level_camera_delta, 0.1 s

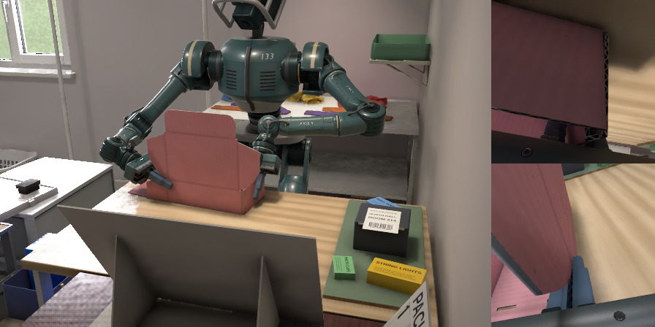R -229 534 1320, 85 40 -36, -39 1 -92, 2. L 10 558 1293, -25 79 -57, 91 0 -41, 14. Base. Camera 594, -1 34 94, 100 2 0

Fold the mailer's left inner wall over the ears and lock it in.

R498499501500499501498 L503501498499500497495 B500500500
